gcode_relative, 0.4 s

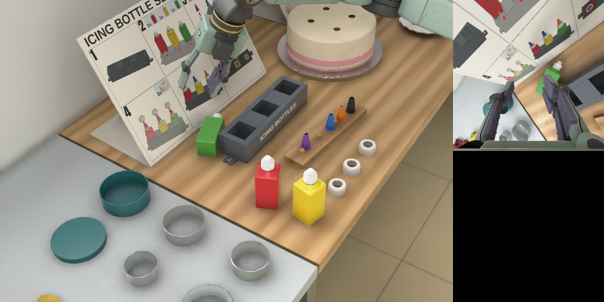R 827 303 157, 38 18 -91, -61 -69 -39, 54. Base. Camera 176 1087 869, 45 -60 -66, -82 -56 -5

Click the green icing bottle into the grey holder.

G91 G1 X2.7 Y-9.4 Z-4.4 A8.8 B12.3 C-24.1 S54.0
